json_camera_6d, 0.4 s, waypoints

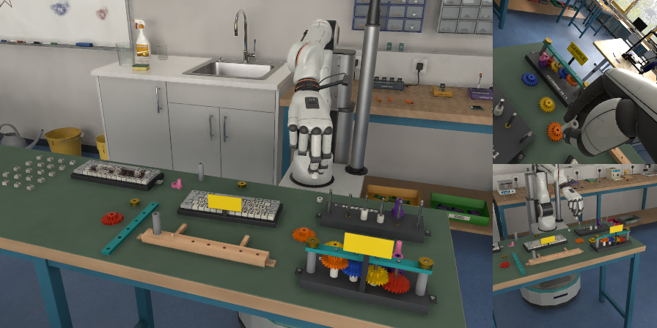R 183 3 1147, -1 93 37, 3 37 -93, 6, tips 22 52 176, 33 80 177, 9 79 178, -14 61 79, -31 59 72. Base. Camera 1513, 0 -91 -41
{"arm": {"position": [0.183, 0.003, 1.147], "rotation": [1.000, 0.000, 0.029, 0.026, 0.373, -0.927], "gripper": 0.006, "thumb": [0.022, 0.052, 0.176], "index": [0.033, 0.080, 0.177], "middle": [0.009, 0.079, 0.178], "ring": [-0.014, 0.061, 0.079], "little": [-0.031, 0.059, 0.072]}, "base": [0.000, 0.000, 0.000]}

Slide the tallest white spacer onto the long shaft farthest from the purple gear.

{"arm": {"position": [0.276, 0.005, 1.153], "rotation": [0.983, -0.080, 0.166, 0.184, 0.366, -0.912], "gripper": 0.000, "thumb": [0.020, 0.061, 0.173], "index": [0.032, 0.076, 0.176], "middle": [0.009, 0.074, 0.175], "ring": [-0.014, 0.061, 0.079], "little": [-0.031, 0.059, 0.072]}, "base": [0.000, 0.000, 0.000]}
